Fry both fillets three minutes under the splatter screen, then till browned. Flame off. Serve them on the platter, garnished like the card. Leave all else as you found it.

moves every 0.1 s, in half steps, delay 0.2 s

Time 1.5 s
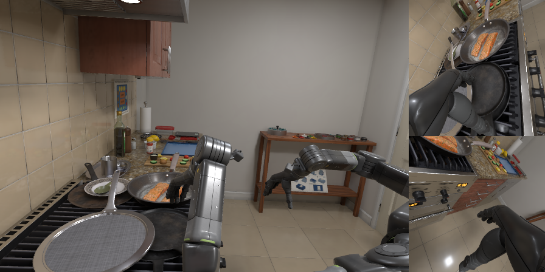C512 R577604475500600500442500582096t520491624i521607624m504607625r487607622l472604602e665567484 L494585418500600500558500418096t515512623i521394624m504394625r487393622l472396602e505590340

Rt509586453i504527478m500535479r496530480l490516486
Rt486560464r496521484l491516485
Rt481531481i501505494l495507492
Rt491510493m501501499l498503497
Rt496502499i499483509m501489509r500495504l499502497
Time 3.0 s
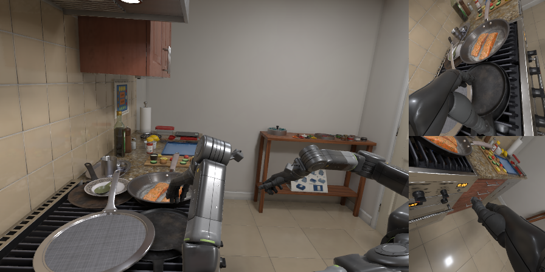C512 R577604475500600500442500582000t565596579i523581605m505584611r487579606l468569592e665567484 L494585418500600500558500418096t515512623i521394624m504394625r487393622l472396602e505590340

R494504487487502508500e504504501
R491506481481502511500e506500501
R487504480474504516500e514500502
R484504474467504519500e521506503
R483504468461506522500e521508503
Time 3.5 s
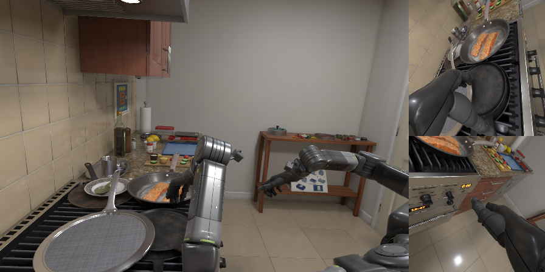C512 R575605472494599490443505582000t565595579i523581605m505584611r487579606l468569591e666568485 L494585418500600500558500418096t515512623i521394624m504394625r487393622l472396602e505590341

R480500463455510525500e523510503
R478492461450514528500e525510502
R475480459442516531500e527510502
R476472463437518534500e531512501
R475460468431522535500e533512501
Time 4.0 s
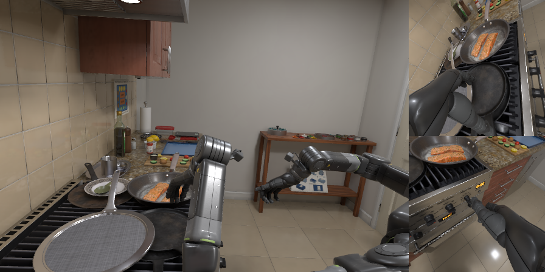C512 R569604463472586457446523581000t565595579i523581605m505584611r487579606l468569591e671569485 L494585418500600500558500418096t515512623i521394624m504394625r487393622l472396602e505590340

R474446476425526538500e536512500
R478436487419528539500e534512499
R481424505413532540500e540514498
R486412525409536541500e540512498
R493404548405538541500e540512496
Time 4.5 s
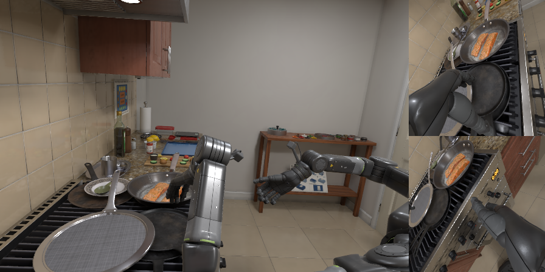C512 R561591456440534428450554567000t565595579i523581605m505584611r487579606l468569591e679572485 L494585418500600500558500418096t515512623i521394624m504394625r487393622l472396602e505590341

R503402572402540544500e542514495
R515402597400542544500e543512493
R531410619398544546500
R546412637395546551500
R560420653387546556500
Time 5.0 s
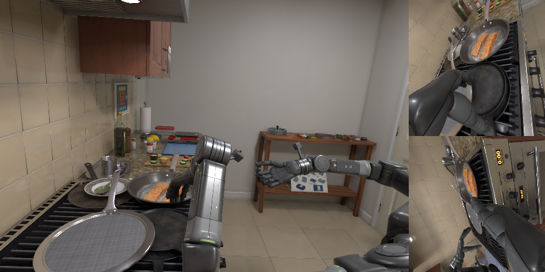C512 R560565473421456457442576529000t565595579i523581605m505584611r487579606l468569591e689575484 L495585418500600500558500418096t515512623i521394624m504394625r487393622l472396602e505590341

R571426659382542561500e525502494
R580432664373536568500e516500498
R582442651370530577500e504494499
R584464637369524581500e496496501
R581486619378522584500e494494501
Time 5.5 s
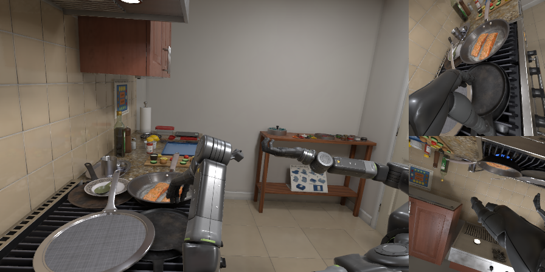C512 R577546514455425548412545488000t565595579i523581605m505584611r487579606l468569591e696576482 L495585418500600500558500418096t515512623i521394624m504394625r487393622l472396602e505590340

R581512601383522583500e492498503
R576528583393524581500e492496503
R569542564401524578500e494494503
R564548545409528577500e492494501
R557554526414530572500e492496501
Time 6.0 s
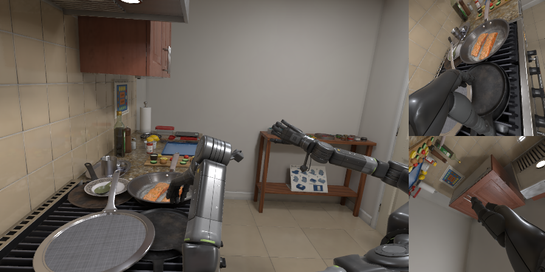C512 R598550543504493600406466501000t565595579i523581605m505584611r487579606l468569591e696575483 L495585418500600500558500418096t515512623i521394624m504394625r487393622l472396602e505590341

R549556513423530565500e492496501
R541556502430530556500e492496501
R535550492437530550500e492496501
R528546484444530543500e492496503
R525540480453528536500e494496503
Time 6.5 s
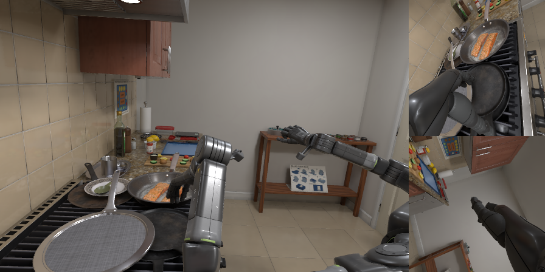C512 R611566548511562578443440556000t565595579i523581605m505584611r487579606l468569591e695574483 L495585418500600500558500418096t515512623i521394624m504394625r487393622l472396602e505590340

R521532480460526529500e494496501
R517522481465522524500e494496501
R515518481473518518500e496498501
R512516484480512513500e498500500
R507506491487508508500
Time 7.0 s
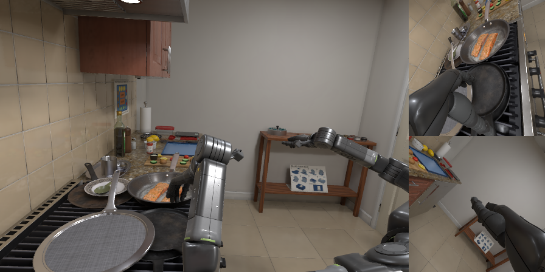C512 R616576542504587548473454585000t565595579i523581605m505584611r487579606l468569591e694573483 L495585418500600500558500418096t515512623i521394624m504394625r487393622l472396602e505590340

R505502493
R501500496498502500500
hold
hold
hold
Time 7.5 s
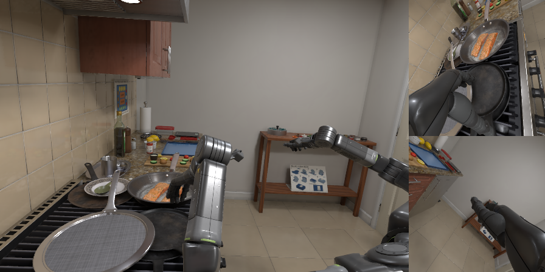C512 R617578540502591541480460589000t565595579i523581605m505584611r487579606l468569591e694573483 L495585418500600500558500418096t515512623i521394624m504394625r487393622l472396602e505590340

hold
R504496497
R504494497
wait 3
B500499501
B501496506
B502491513
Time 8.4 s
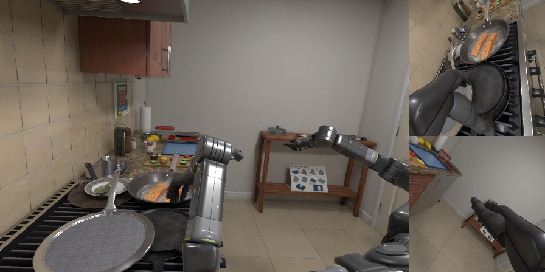C512 R617578540502591541480460589000t565595579i523581605m505584611r487579606l468569591e694573483 L495585418500600500558500418096t515512623i521394624m504394625r487393622l472396602e505590340

B504486520
B505481527
B506476534
B507471542
B509467548
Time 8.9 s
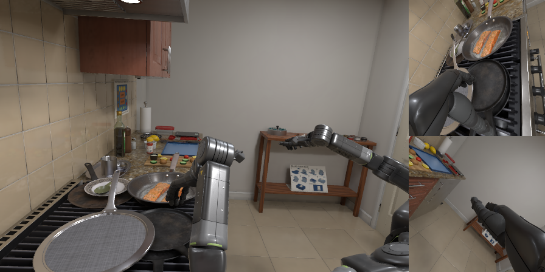C512 R611578543500591541475460588000t565595579i523581605m505584611r487579606l468569591e691573490 L495585414500600500562500421096t515512623i521394624m504394625r487393622l472396602e510590338

B510463554
B512458561
B513455566
B514452570
B515450574
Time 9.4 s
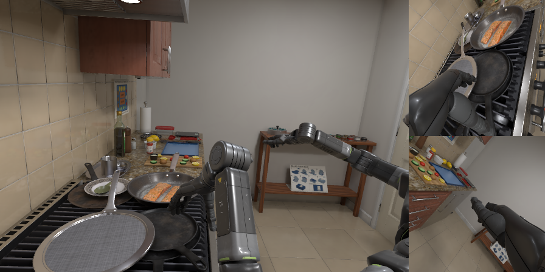C512 R591578550493591541460460582000t565595579i523581605m505584611r487579606l468569591e679573512 L499585403500600500575500434096t515512623i521394624m504394625r487393622l472396602e528590330

B517446579
B517445582
B517442584
B518440588
B519439589
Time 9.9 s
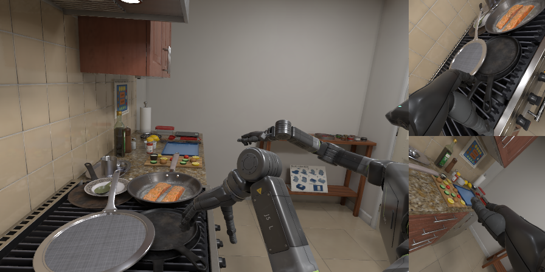C512 R559578554482591537440460569000t565595579i523581605m505584611r487579606l468569591e653573541 L509585388500600500590500456096t515512623i521394624m504394625r487393622l472396602e556590325

R502500502498500500500 B519440589
B520439591
B519439590
B519440589
B518441586
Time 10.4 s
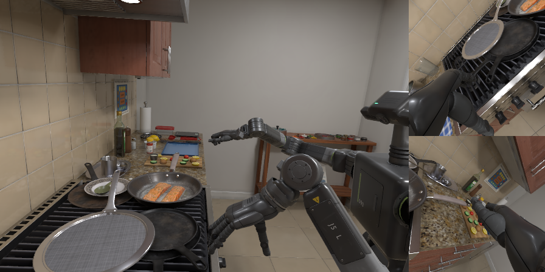C512 R521578548471591529421460547000t565595579i523581605m505584611r487579606l468569591e614573565 L526585375500600500599500486096t515512623i521394624m504394625r487393622l472396602e589590329

B518443583
B517445581
B516447579
B515449574
B514451571
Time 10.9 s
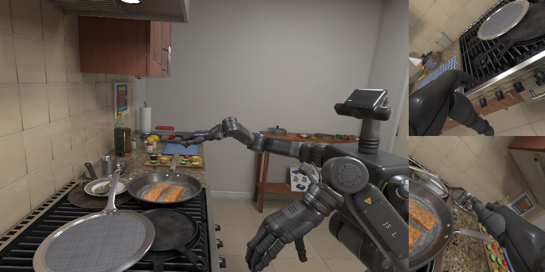C512 R487578531464591519411460521000t565595579i523581605m505584611r487579606l468569591e571573575 L545585367500600500599500517096t515512623i521394624m504394625r487393622l472396602e619590343

B513455565
B511459560
B510464553
B509468548
B508472542
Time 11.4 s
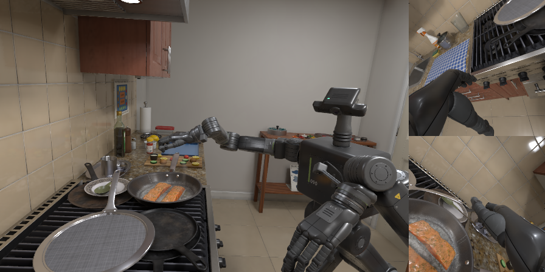C512 R465578510461591510408460499000t565595579i523581605m505584611r487579606l468569591e536573574 L560585366500600500592500540096t515512623i521394624m504394625r487393622l472396602e639590361

B506476534
B505481527
B503486520
B502492512
B501496505
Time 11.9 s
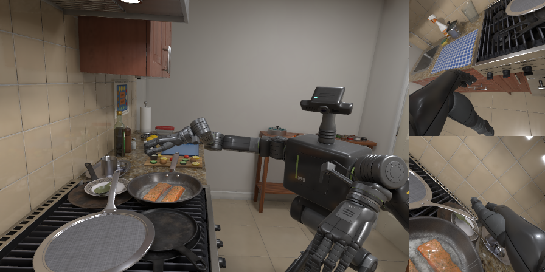C512 R455578496460591504409460486000t565595579i523581605m505584611r487579606l468569591e517573569 L570585366500600500585500553096t515512623i521394624m504394625r487393622l472396602e648590372

hold
hold
hold
hold
R473508494500498500500 L494514515488496504500t500498501i500502501m500503500r500503500l500502501
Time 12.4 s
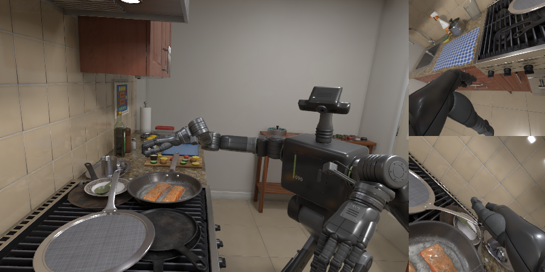C512 R454578493459591503410460483000t565595579i523581605m505584611r487579606l468569591e514573568 L572585366500600500584500555096t515512623i521394624m504394625r487393622l472396602e649590374

R441518487500494500500 L486532528475492506500t500492501i500508501m500508500r500509500l500506503
R416530479500492500500 L478550540465488510500t500489501i500511501m500512500r500512500l500508504
R405530476498492500500 L475554544461486510500t500487500i500513500m500512500r500512500
R403532477498492502500 L475556548461488512500t500488500i500511500m500512500r500512500l501505502
R403530477498490502500 L476556550461488512500t500488500i500511500m500512500r500512500l501507503
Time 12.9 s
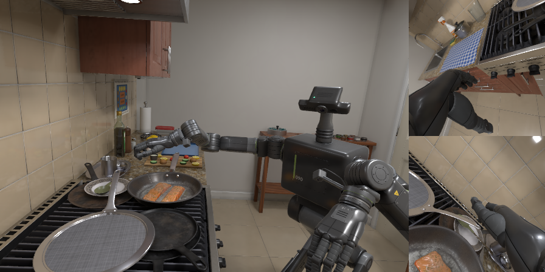C512 R445581491460591502410461481000t565595579i523581605m505584611r487579606l468569591e513574565 L569591370497599486581511558087t515504624i521403626m504402625r487402622l472401605e651593375

R403532477498490502500e493498440 L476558552462490514500t500493500i500503500m500502500r500506500l500509503
R405530474498490502500 L474560555462490516500t501479498i500510499m500505499r500505500l500510502
R418524478498492502500 L473564561462492518500t500497500i500503500m500504500l500506500
R439518483498494502500 L472564565463496520500t501486498i500509499m500507499r500502500
R464506491 L473564571463498524500t499508500i500498500m500502500
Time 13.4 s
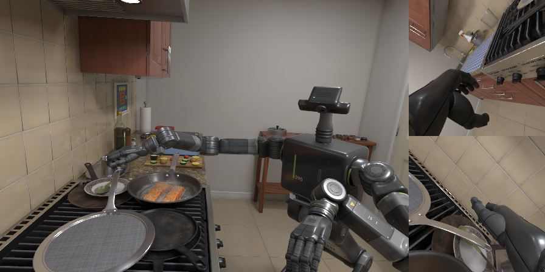C512 R420590485460592499412461474000t565595579i523581605m505584611r487579606l468569591e511575551 L562605381489588455572539557055t515486624i521417625m504414625r488416622l472414610e647604379

L473564575466502526500
L472568581468506529500t499509501e477560546
L473566585470510529500e479554546
L474564591475514532500e483552547
L476560591479520532500e489546546
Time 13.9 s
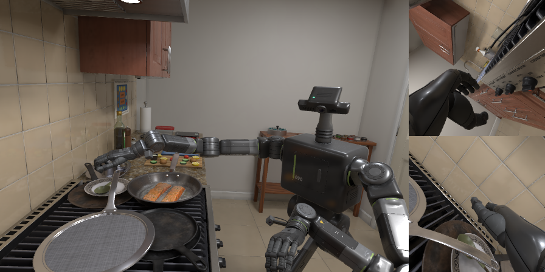C512 R412592483459591497413460472000t565595579i523581605m505584611r487579606l468569591e511574542 L554621398473568431561567542053t515487624i521419625m504419625r488418622l472416609e641619389

L478556591485524531500e492538542
L481548586489528530500e493532535
L483542584492530530500e494526529
L486540579494532527500e494520525
L487534575498534527500e493514521
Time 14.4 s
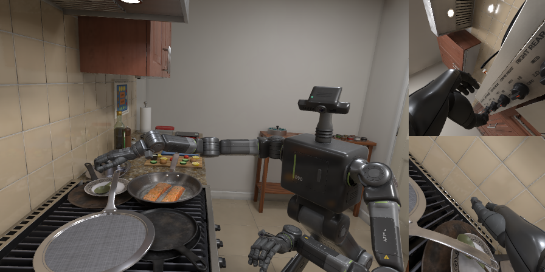C512 R412592483459591497413460472000t565595579i523581605m505584611r487579606l468569591e511574542 L547635420446545429545587521054t515488624i521419625m504419625r488418622l472416609e637630400

L489530571500536526500e491510518
L490526568500536524500e488508514
L490524566499536522500e486506512
L492520564501536522500e484504513
L493518562503536522500e480502511
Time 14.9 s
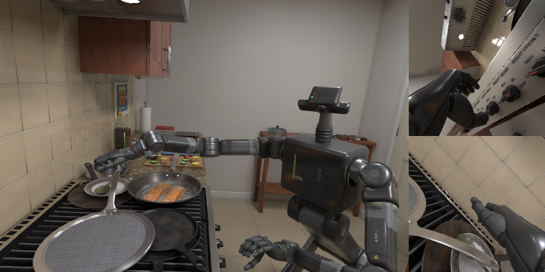C512 R412593483459591497413460472000t565595579i523581605m505584611r487579606l468569591e511574542 L543643440420528447528596508054t515488624i521419625m504419625r488418622l472416609e635634406

L495516559503538522500
L493514556503538522500
L493514556503538520500
L494512554503536520500
L497510545502530516500
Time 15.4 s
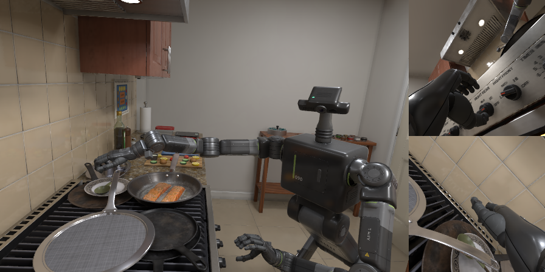C512 R412593483459591497413460472000t565595579i523581605m505584611r487579606l468569591e511574542 L540647456404512475512599503054t515488624i521419625m504419625r488418622l472416609e630635409

L497506533502522512500
L499502518501512506500
hold
hold
hold
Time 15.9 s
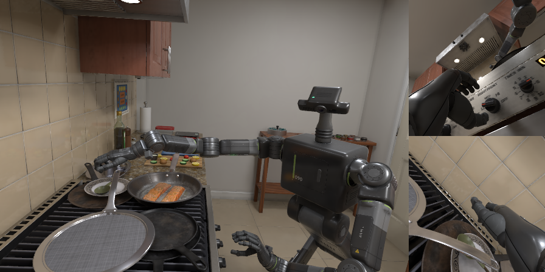C512 R412593483459591497413460472000t565595579i523581605m505584611r487579606l468569591e511574542 L538649467400500498500600503054t515488624i521419625m504419625r488418622l472416609e625635413

hold
hold
R504496497 L504496497
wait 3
L478498499
L453500497500500502500
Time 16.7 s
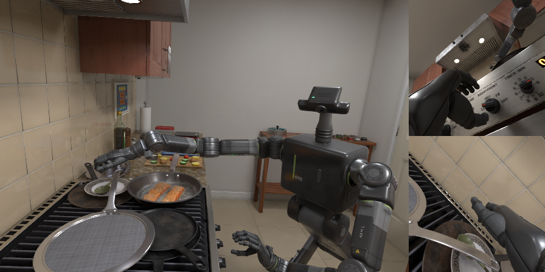C512 R412593482459591497413460472000t565595579i523581605m505584611r487579606l468569591e511574542 L538649467400501498500600503054t515488624i521419625m504419625r488418622l472416609e625635412

R504498499 L435500496
L435502496
L441498497
L453498497
L475498498
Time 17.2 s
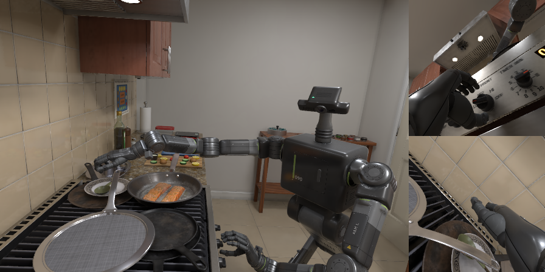C512 R412593482459591497413460472000t565595579i523581605m505584611r487579606l468569591e511574542 L526650466400499498499600503054t515488624i521419625m504419625r488418622l472416609e619635417

L492498499
hold
hold
Lt500494500i500506500m500505500r500506500l500507500
Lt500488500i500511500m500511500r500511500l500513500
Lt500488500i500512500m500511500r500512500l500513500
